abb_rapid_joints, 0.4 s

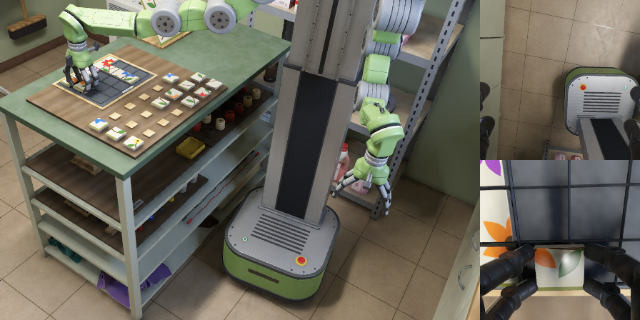R joints 71 45 21 23 146 106 -5, 274 -766 40, 0 -3 -100, 17 99 -3, 44, tips 18 -30 146, 18 30 146, -18 30 146, -18 -30 146. L joints 15 -34 57 91 64 -152 139, 370 271 50, 0 0 -100, 0 -100 0, 126, tips 18 74 147, 18 -74 147, -18 -74 147, -18 74 147. Torso joints 752. Base. Camera 1449 265 1034, -71 -25 -66, -40 91 8
T_ROB_R: MoveAbsJ [70.9,45.3,20.7,22.9,145.8,105.9,-4.9], vmax, fine, tool0;
T_ROB_R: g_MoveTo 43.6;
T_ROB_R: Set_thumb [18.4,-30.0,146.2];
T_ROB_R: Set_index [18.4,29.6,146.3];
T_ROB_R: Set_middle [-18.4,29.7,146.2];
T_ROB_R: Set_ring [-18.4,-30.0,146.4];
T_ROB_L: MoveAbsJ [14.5,-34.0,57.2,91.1,63.6,-152.1,139.0], vmax, fine, tool0;
T_ROB_L: g_MoveTo 126.1;
T_ROB_L: Set_thumb [18.4,74.0,146.6];
T_ROB_L: Set_index [18.4,-74.1,146.5];
T_ROB_L: Set_middle [-18.4,-74.1,146.5];
T_ROB_L: Set_ring [-18.4,74.1,146.5];
Set_torso [752.0];
Set_base [0.0,0.0,0.0];

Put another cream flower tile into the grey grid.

T_ROB_R: MoveAbsJ [70.0,37.2,26.9,29.4,143.5,104.0,-3.1], vmax, fine, tool0;
T_ROB_R: g_MoveTo 49.5;
T_ROB_R: Set_thumb [18.4,-33.2,146.2];
T_ROB_R: Set_index [18.4,32.4,146.3];
T_ROB_R: Set_middle [-18.4,32.5,146.2];
T_ROB_R: Set_ring [-18.4,-32.7,146.4];
T_ROB_L: MoveAbsJ [14.4,-34.0,57.3,91.1,63.5,-152.1,139.1], vmax, fine, tool0;
Set_base [-0.1,0.0,0.0];
